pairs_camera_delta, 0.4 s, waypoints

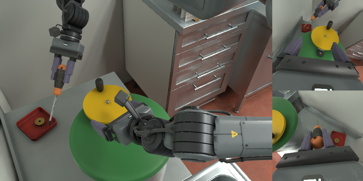R -247 -41 897, -24 97 0, -96 -23 13, 33. L -60 64 710, -55 -14 82, 77 -48 43, 94. Base. Camera 920, 0 -67 -74

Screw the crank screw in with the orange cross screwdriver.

R: position x=+26 y=+5 z=-154 rotation rx=+15.6 ry=+5.3 rz=-3.0 grip=-31 | L: position x=+0 y=+0 z=+0 | base forward=+0 left=+0 turn_left=+0.0
